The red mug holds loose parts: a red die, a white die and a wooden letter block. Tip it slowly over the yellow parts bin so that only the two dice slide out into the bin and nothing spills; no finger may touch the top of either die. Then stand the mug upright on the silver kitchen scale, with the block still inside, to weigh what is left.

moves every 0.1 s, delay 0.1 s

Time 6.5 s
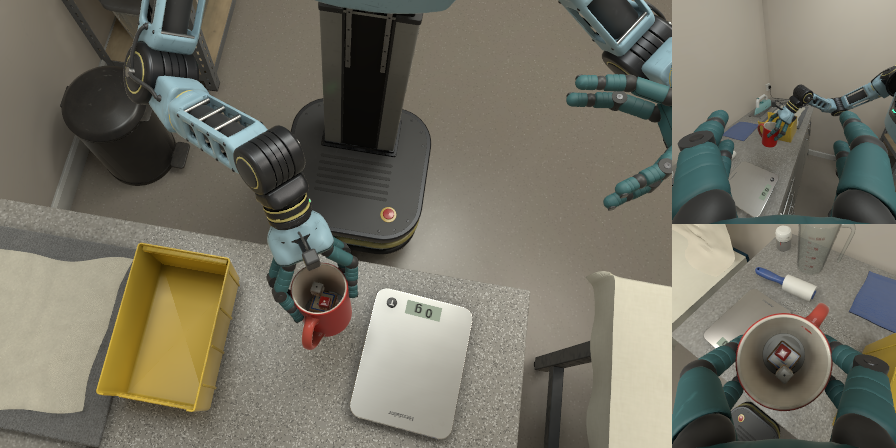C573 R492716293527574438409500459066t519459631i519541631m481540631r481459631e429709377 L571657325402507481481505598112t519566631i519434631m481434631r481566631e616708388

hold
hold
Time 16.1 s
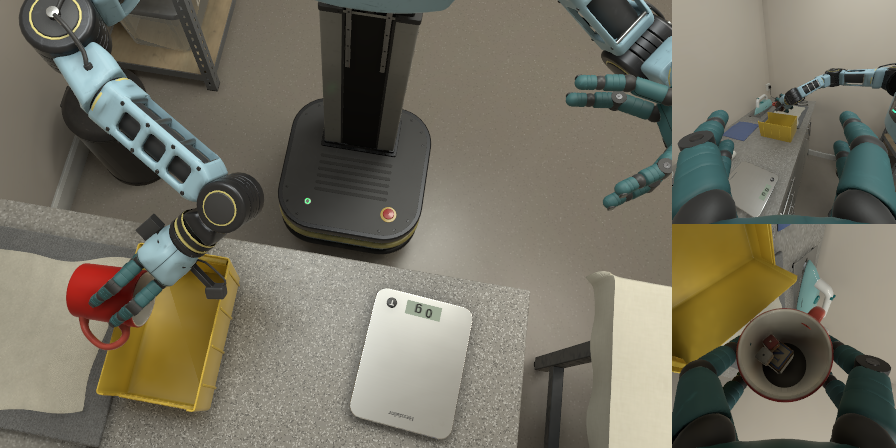C573 R423711292424550458488425435068t519459631i519543631m481541631r481460631e411669369 L571657325402507481481505598112t519566631i519434631m481434631r481566631e616708388

R500505501502499516500e516492491
R500504502501499511500e514493492
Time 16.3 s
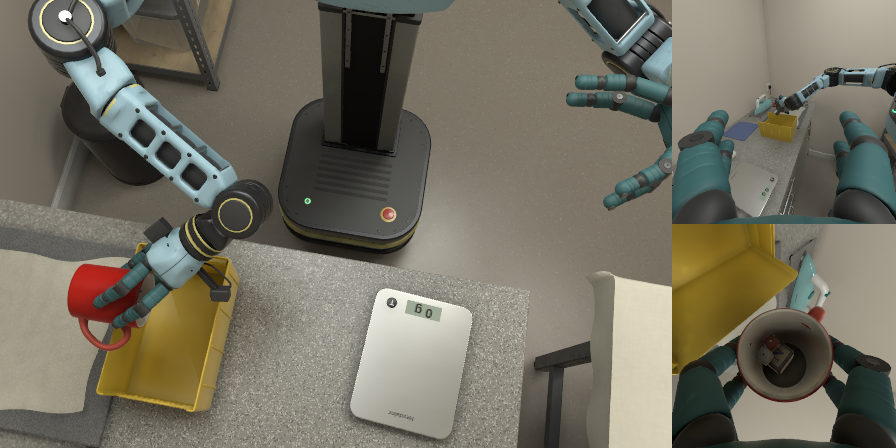C573 R423713292419540457499426433068t519459631i519543631m481541631r481460631e415667366 L571657325402507481481505598112t519566631i519434631m481434631r481566631e616708388

Re507496496
hold
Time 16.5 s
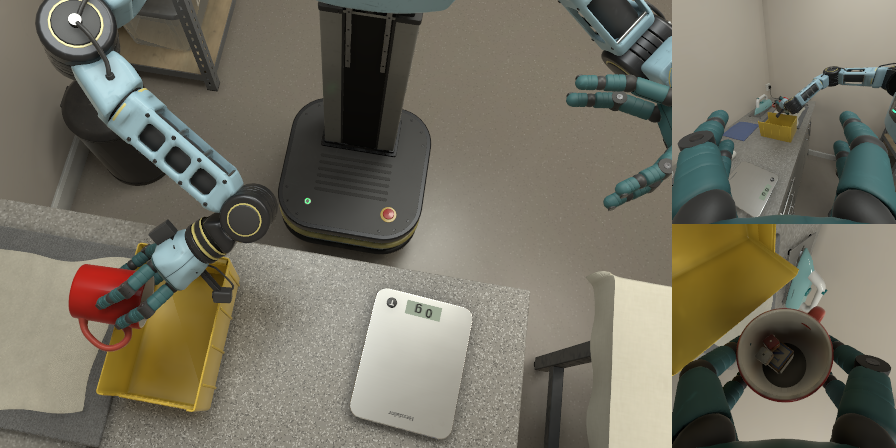C573 R423713292417537457502426433068t519459631i519543631m481541631r481460631e416667366 L571657325402507481481505598112t519566631i519434631m481434631r481566631e616708388

R499499502500500501500
hold
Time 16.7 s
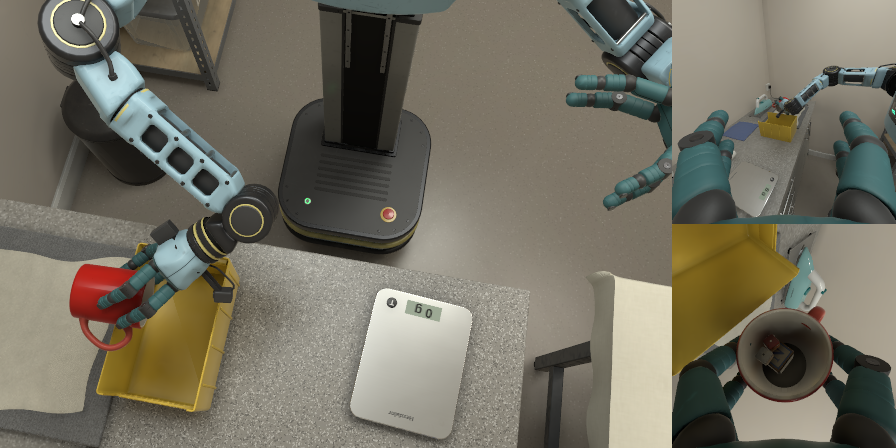C573 R423713292417536457503426433068t519459631i519543631m481541631r481460631e417666365 L571657325402507481481505598112t519566631i519434631m481434631r481566631e616709387

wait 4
R500500502
hold
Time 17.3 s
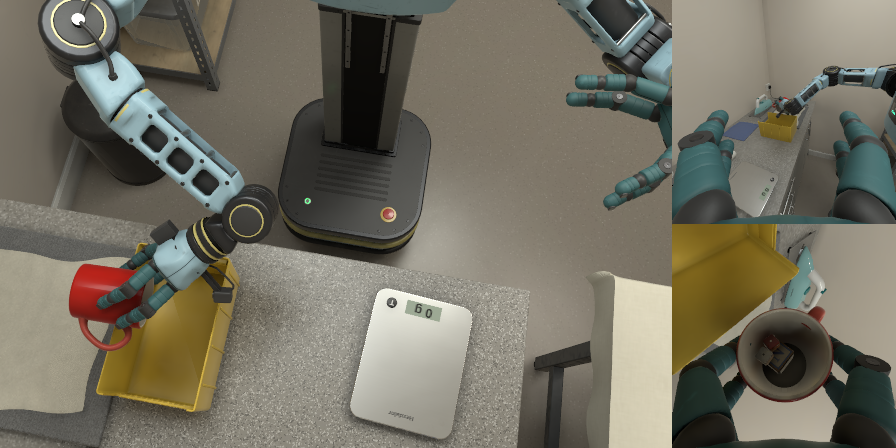C573 R423713292417536457503426433068t519459631i519543631m481541631r481460631e417666365 L571657325402507481481505598112t519566631i519434631m481434631r481566631e616709387

hold
hold
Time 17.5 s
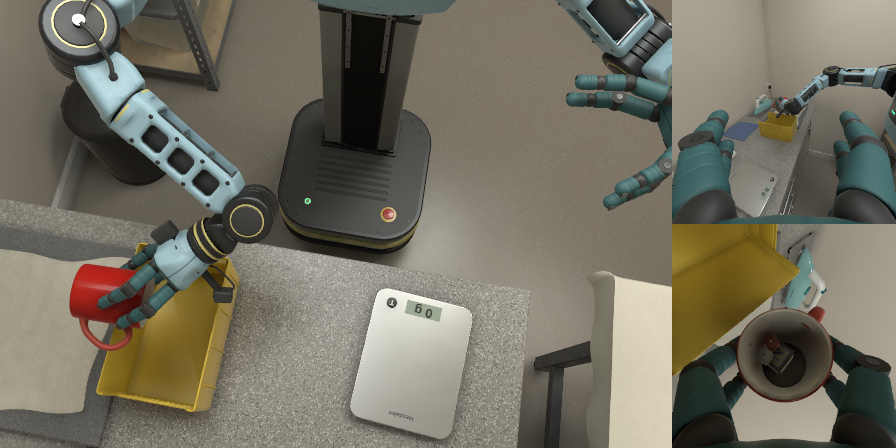C573 R423713292417536457503426433068t519459631i519543631m481541631r481460631e417666365 L571657325402507481481505598112t519566631i519434631m481434631r481566631e616709387

R500499502500500502500
R500499502500500503500e506495497
R501498502501500504500e507493496
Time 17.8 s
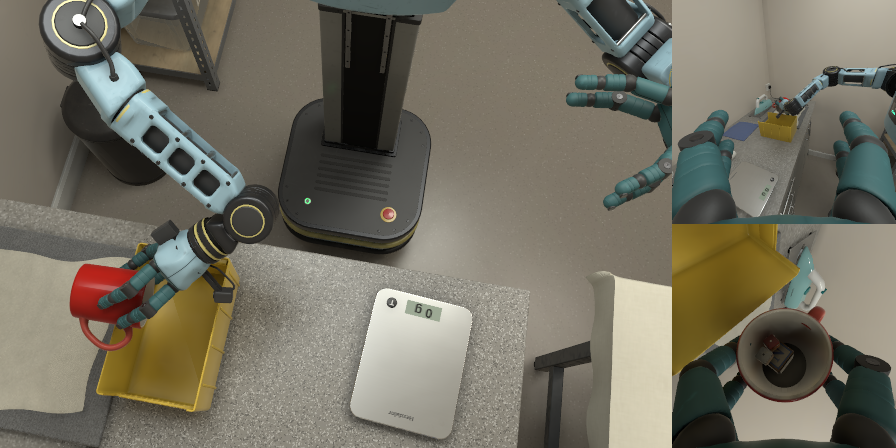C573 R423714292417535457503426433068t519459631i519543631m481541631r481460631e417666365 L571657325402507481481505598112t519566631i519434631m481434631r481566631e616709387

R501498502501500504500e508493496
R501498502501500505500e508495496
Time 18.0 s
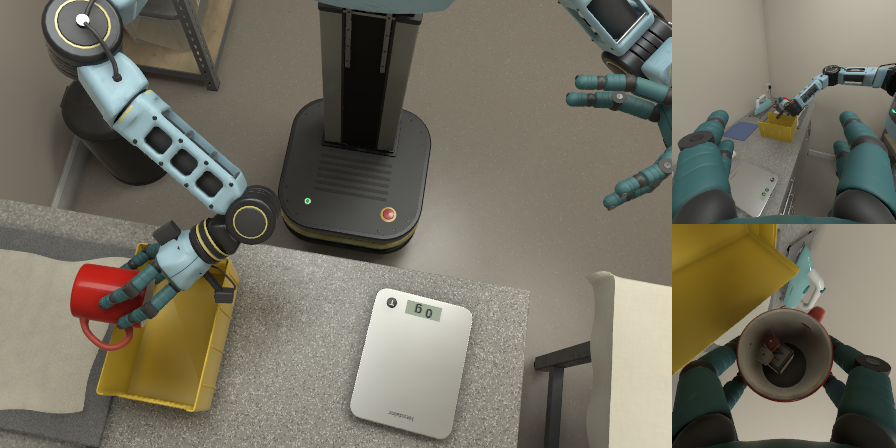C573 R424713292416533458505427432068t519459631i519543631m481541631r481460631e418665365 L571657325402507481481505598112t519566631i519434631m481434631r481566631e616708388

R501498501500500505500e510494496 Le501498500
R502498501500500505500e512493495
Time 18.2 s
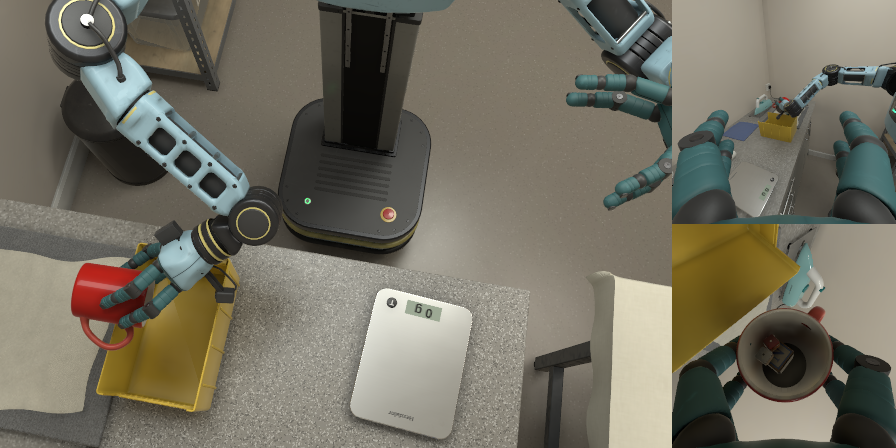C573 R424713292415531458507427432068t519459631i519543631m481541631r481460631e420664364 L571657325402507481481505598112t519566631i519434631m481434631r481566631e616708388

R502498501500500505500e510496496
R502498502501500505500e510497496
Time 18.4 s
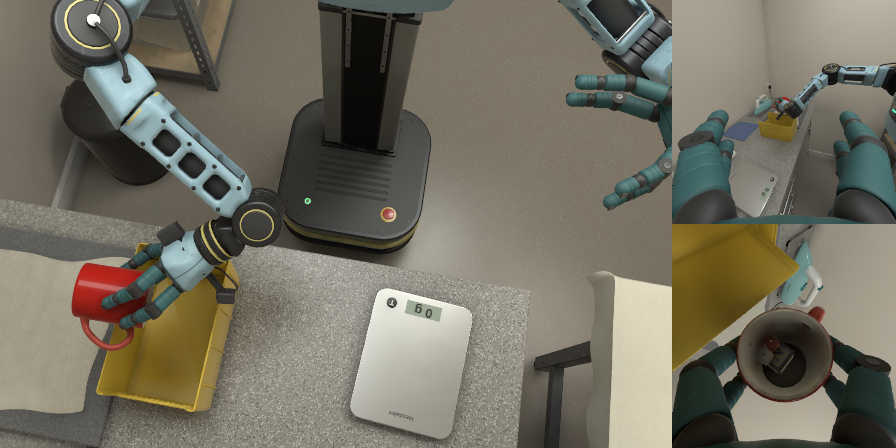C573 R424713292414529458509428432068t519459631i519543631m481541631r481460631e421663363 L571657325402507481481505598112t519566631i519434631m481434631r481566631e616708388

R501497502502500505500
R501498502503501504500t499522497i501467494m501467493r501532493
